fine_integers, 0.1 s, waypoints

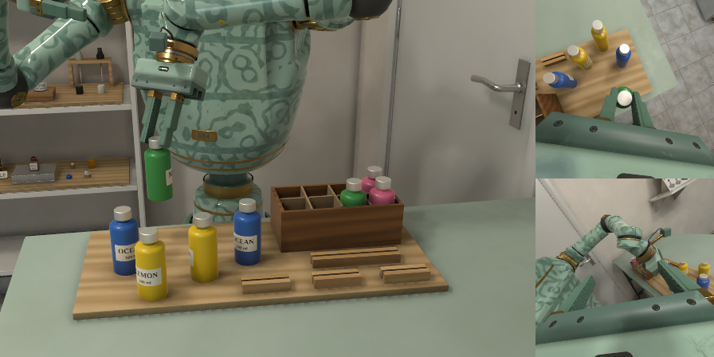R 413 -86 1226, -2 98 -18, 98 -2 -19, 110. L 535 68 1036, 48 -9 -88, -18 -98 0, 24. Base. Camera 1441 506 1370, -89 -25 -38, -27 96 1
41282,-8608,122572,-14227,-11877,-9722,11000,53488,6814,103643,29880,-2663,7705,2439,0,0,0

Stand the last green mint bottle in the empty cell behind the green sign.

41250,-8530,122572,-14237,-11887,-9723,11000,51740,11300,106390,30175,-1366,7773,1855,-11,3,6
